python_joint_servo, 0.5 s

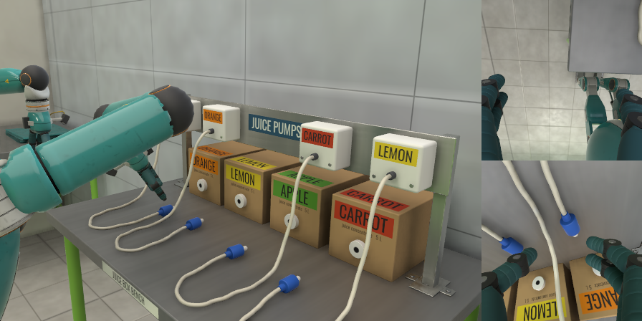R joints 134 39 -89 107 78 -84 26, 520 20 89, 50 -6 -86, 29 95 10, 58, tips 0 -38 146, 12 37 147, -12 37 147. L joints 102 111 -48 136 -59 96 -34, 321 309 140, 0 1 -100, 0 -100 -1, 126, tips 0 75 145, 12 -74 147, -12 -74 147. Torso joints 379. Base. Camera -28 -938 469, 64 72 -27, 75 -66 1
right.servo_j([2.343, 0.689, -1.548, 1.867, 1.363, -1.469, 0.456])
right.gripper.move(0.058)
right.move_thumb(0.000, -0.038, 0.146)
right.move_index(0.012, 0.037, 0.147)
right.move_middle(-0.012, 0.037, 0.147)
left.servo_j([1.780, 1.933, -0.836, 2.381, -1.035, 1.678, -0.587])
left.gripper.move(0.126)
left.move_thumb(0.000, 0.075, 0.145)
left.move_index(0.012, -0.074, 0.147)
left.move_middle(-0.012, -0.074, 0.147)
torso.move(0.379)
base.move(0.000, 0.000, 0.000)

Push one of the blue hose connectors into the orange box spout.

right.servo_j([2.301, 0.711, -1.558, 1.899, 1.301, -1.395, 0.359])
right.gripper.move(0.047)
right.move_thumb(0.000, -0.033, 0.146)
right.move_index(0.012, 0.032, 0.147)
right.move_middle(-0.012, 0.032, 0.147)
left.servo_j([1.781, 1.932, -0.835, 2.381, -1.035, 1.679, -0.585])
